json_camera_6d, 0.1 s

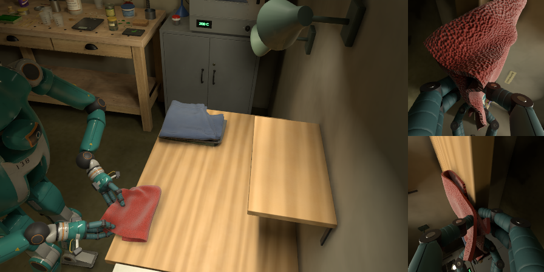R -333 331 1082, 85 8 52, -46 61 65, 4, tips 0 -9 141, 12 11 144, -12 13 144. L -317 266 1157, 67 72 -19, 45 -60 -66, 6, tips 0 10 142, 12 -13 145, -12 -13 144. Base. Camera 1783, 3 -75 -66
{"right": {"position": [-0.333, 0.331, 1.082], "rotation": [0.262, 0.788, -0.557, -0.456, 0.609, 0.649], "gripper": 0.004, "thumb": [0.000, -0.009, 0.141], "index": [0.012, 0.011, 0.144], "middle": [-0.012, 0.013, 0.144]}, "left": {"position": [-0.317, 0.266, 1.157], "rotation": [0.592, -0.355, 0.724, 0.454, -0.595, -0.663], "gripper": 0.006, "thumb": [0.000, 0.010, 0.142], "index": [0.012, -0.013, 0.145], "middle": [-0.012, -0.013, 0.144]}, "base": [0.000, 0.000, 0.000]}

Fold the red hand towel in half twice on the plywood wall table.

{"right": {"position": [-0.336, 0.330, 1.083], "rotation": [0.262, 0.789, -0.556, -0.456, 0.609, 0.649], "gripper": 0.000, "thumb": [0.000, -0.003, 0.140], "index": [0.012, 0.005, 0.143], "middle": [-0.012, 0.004, 0.142]}, "left": {"position": [-0.319, 0.265, 1.157], "rotation": [0.592, -0.355, 0.724, 0.454, -0.595, -0.663], "gripper": 0.004, "thumb": [0.000, 0.010, 0.142], "index": [0.012, -0.011, 0.144], "middle": [-0.012, -0.011, 0.144]}, "base": [0.000, 0.000, 0.000]}
